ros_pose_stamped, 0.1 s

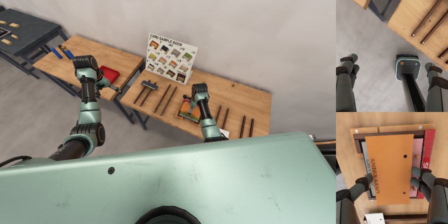R 476 -225 922, 0 0 -100, 85 -53 0, 73, tips 0 -46 146, 12 44 147, -12 44 147. L 566 306 1071, 0 0 -100, 0 -100 0, 126, tips 0 75 145, 12 -74 147, -12 -74 147. Base. Camera 116 -7 1660, 44 -5 -90, -12 -99 0
right_pose: {position: {x: 0.4758, y: -0.2251, z: 0.9216}, orientation: {x: -0.874, y: -0.486, z: 0.001, w: 0.001}}
right_gripper: {position: 0.0725}
right_thumb: {thumb_x: 0.0000, thumb_y: -0.0460, thumb_z: 0.1457}
right_index: {index_x: 0.0115, index_y: 0.0438, index_z: 0.1471}
right_middle: {middle_x: -0.0115, middle_y: 0.0435, middle_z: 0.1466}
left_pose: {position: {x: 0.5661, y: 0.3057, z: 1.0712}, orientation: {x: 1.000, y: 0.000, z: -0.001, w: 0.000}}
left_gripper: {position: 0.1261}
left_thumb: {thumb_x: 0.0000, thumb_y: 0.0751, thumb_z: 0.1455}
left_index: {index_x: 0.0115, index_y: -0.0741, index_z: 0.1465}
left_middle: {middle_x: -0.0115, middle_y: -0.0741, middle_z: 0.1465}
base: {forward: 0.0000, left: 0.0000, turn_left: 0.000}

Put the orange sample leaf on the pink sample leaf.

right_pose: {position: {x: 0.4780, y: -0.2270, z: 0.9211}, orientation: {x: -0.874, y: -0.486, z: 0.000, w: 0.001}}
right_gripper: {position: 0.0579}
right_thumb: {thumb_x: 0.0000, thumb_y: -0.0400, thumb_z: 0.1457}
right_index: {index_x: 0.0115, index_y: 0.0408, index_z: 0.1470}
right_middle: {middle_x: -0.0115, middle_y: 0.0382, middle_z: 0.1465}
base: {forward: 0.0001, left: 0.0000, turn_left: 0.000}
